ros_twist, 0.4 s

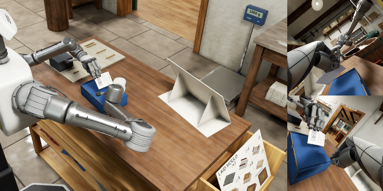R 579 -86 152, 34 28 -90, 69 57 44, 0, tips 17 43 134, 25 52 135, 6 53 135, -11 56 131. L 538 72 181, -4 -75 -67, 3 66 -75, 0, tips 17 -44 134, 25 -56 136, 6 -56 134, -12 -55 131. Base. Camera -258 -1113 1189, 55 55 -63, 73 -68 5

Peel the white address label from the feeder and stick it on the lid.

right_twist: {linear: {x: 0.003, y: -0.003, z: 0.000}, angular: {x: 0.00, y: 0.00, z: 0.00}}
right_gripper: {position: 0.000}
right_thumb: {thumb_x: 0.002, thumb_y: -0.003, thumb_z: 0.001}
right_index: {index_x: 0.000, index_y: 0.000, index_z: 0.000}
right_middle: {middle_x: 0.000, middle_y: 0.000, middle_z: 0.000}
right_ring: {ring_x: 0.000, ring_y: 0.000, ring_z: 0.000}
left_twist: {linear: {x: 0.003, y: -0.003, z: 0.000}, angular: {x: 0.00, y: 0.00, z: 0.00}}
left_gripper: {position: 0.000}
left_thumb: {thumb_x: 0.000, thumb_y: 0.000, thumb_z: 0.000}
left_index: {index_x: 0.000, index_y: 0.000, index_z: 0.000}
left_middle: {middle_x: 0.000, middle_y: 0.001, middle_z: -0.002}
left_ring: {ring_x: 0.000, ring_y: 0.000, ring_z: 0.000}
cmd_vel: {linear: {x: 0.000, y: 0.000}, angular: {z: 0.000}}
